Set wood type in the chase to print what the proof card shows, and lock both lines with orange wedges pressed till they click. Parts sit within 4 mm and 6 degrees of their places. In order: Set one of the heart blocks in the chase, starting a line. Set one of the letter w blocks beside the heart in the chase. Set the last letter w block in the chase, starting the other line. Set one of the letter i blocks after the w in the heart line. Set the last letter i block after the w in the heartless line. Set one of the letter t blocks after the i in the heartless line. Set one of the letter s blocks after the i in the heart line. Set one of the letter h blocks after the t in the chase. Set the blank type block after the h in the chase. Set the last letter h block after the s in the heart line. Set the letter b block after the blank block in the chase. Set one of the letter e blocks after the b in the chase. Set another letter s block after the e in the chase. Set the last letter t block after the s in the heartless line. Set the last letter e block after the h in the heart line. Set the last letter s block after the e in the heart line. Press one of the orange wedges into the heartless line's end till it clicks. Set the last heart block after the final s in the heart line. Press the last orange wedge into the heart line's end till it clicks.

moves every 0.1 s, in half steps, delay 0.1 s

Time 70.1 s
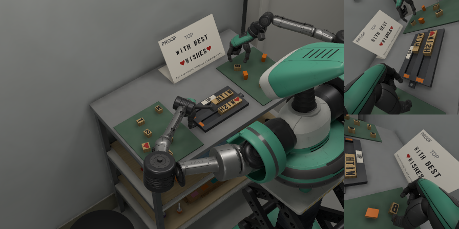C550 R558862625499600491401500513028t515517624i515577625m506543574r490540566l479539559e657817591 L504861540500600500493500400028t516483624i515423625m506457574r490459565l479461559e479797435

R500496496518500498500
R500498498510498499500
hold
R500500500500500500500
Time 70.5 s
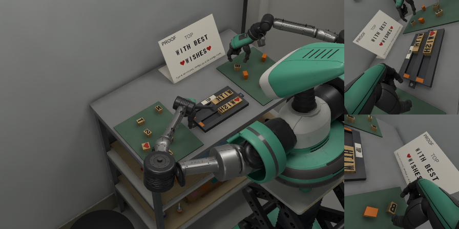C550 R558861625500600500401500512028t515517624i515577625m506543574r490540566l479539559e659816591 L504861540500600500493500400028t516483624i515423625m506457574r490459565l479461559e479797435

hold
hold
R500502498500498500500 L467502476500520500500
R498508498500494500500 L431504452500542500500
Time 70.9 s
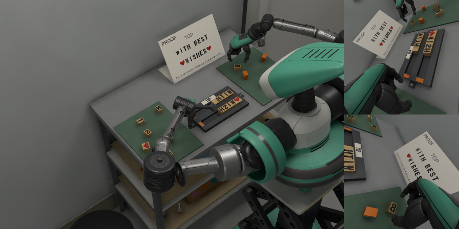C550 R558861625500600500401500513028t515517624i515577625m506543574r490540566l479539559e659816591 L502861538500600499488499401028t516483624i515423625m506457574r490459565l479461559e479798433

R496510498500492500500 L409510437500554500500
R496510498500494500500 L405520435500558500500
R498508498500496500500e496496502 L418524444502552498500
R500506500 L453514468502530498500
